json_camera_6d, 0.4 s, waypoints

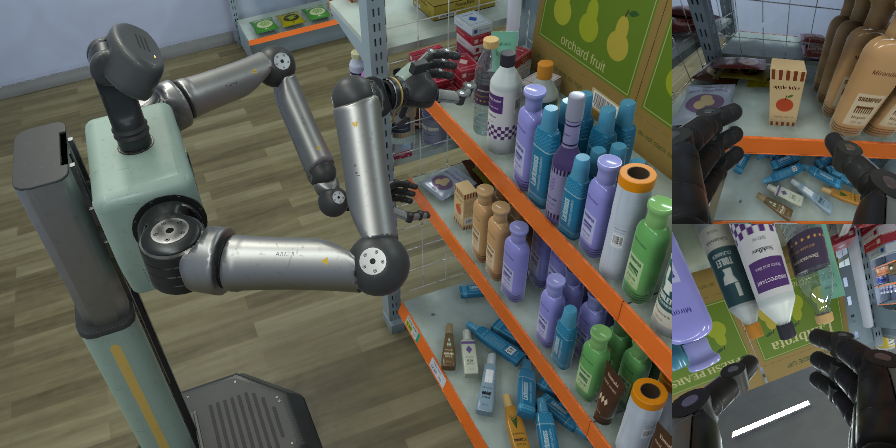R 240 -286 1297, 84 -29 45, -51 -69 51, 48, tips 0 -33 145, 23 31 146, 0 32 146, -23 32 146. L 210 -52 1746, 93 1 37, 29 60 -75, 77, tips 0 48 145, 23 -46 147, 0 -47 147, -23 -47 147. Camera 1240, -10 -75 -66
{"right": {"position": [0.240, -0.286, 1.297], "rotation": [-0.164, 0.660, 0.734, -0.509, -0.693, 0.510], "gripper": 0.048, "thumb": [0.000, -0.033, 0.145], "index": [0.023, 0.031, 0.146], "middle": [0.000, 0.032, 0.146], "ring": [-0.023, 0.032, 0.146]}, "left": {"position": [0.210, -0.052, 1.746], "rotation": [0.232, -0.802, -0.550, 0.291, 0.597, -0.748], "gripper": 0.077, "thumb": [0.000, 0.048, 0.145], "index": [0.023, -0.046, 0.147], "middle": [0.000, -0.047, 0.147], "ring": [-0.023, -0.047, 0.147]}}

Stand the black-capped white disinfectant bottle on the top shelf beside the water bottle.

{"right": {"position": [0.222, -0.278, 1.289], "rotation": [-0.176, 0.660, 0.730, -0.507, -0.697, 0.508], "gripper": 0.048, "thumb": [0.000, -0.033, 0.145], "index": [0.023, 0.031, 0.146], "middle": [0.000, 0.032, 0.147], "ring": [-0.023, 0.032, 0.146]}, "left": {"position": [0.210, -0.052, 1.746], "rotation": [0.232, -0.802, -0.550, 0.291, 0.597, -0.748], "gripper": 0.078, "thumb": [0.000, 0.049, 0.145], "index": [0.023, -0.046, 0.147], "middle": [0.000, -0.046, 0.147], "ring": [-0.023, -0.046, 0.147]}}
